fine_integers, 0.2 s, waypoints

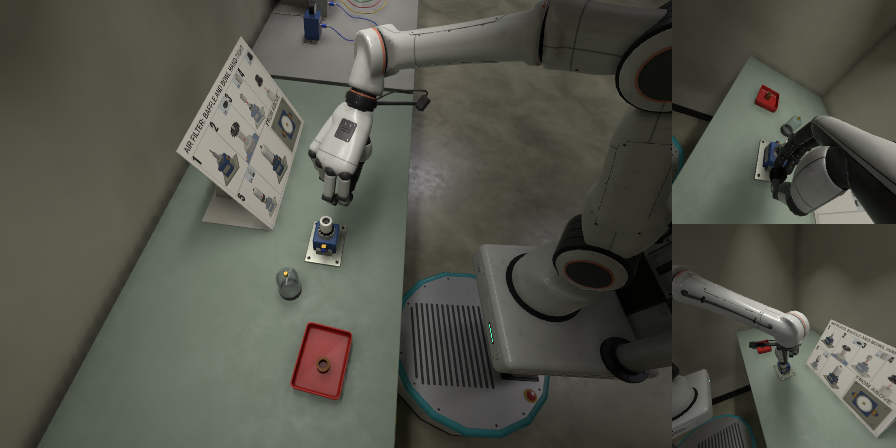R 534 -164 126, 0 -1 -100, 46 89 -1, 18, tips 22 49 175, 33 88 177, 9 89 178, -14 61 80, -31 59 72. Base. Camera 543 300 722, 2 -53 -85, -100 -5 1
53411,-16359,12566,7436,30495,-107,1836,2228,4896,17498,3341,8844,17750,900,8880,17775,-1418,6055,7955,-3097,5924,7226,0,0,0

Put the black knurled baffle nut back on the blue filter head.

54799,-13983,14343,2926,31393,61,350,2254,5498,17318,3293,8531,17660,898,8285,17577,-1430,6065,7912,-3033,5902,7284,-19,4,1
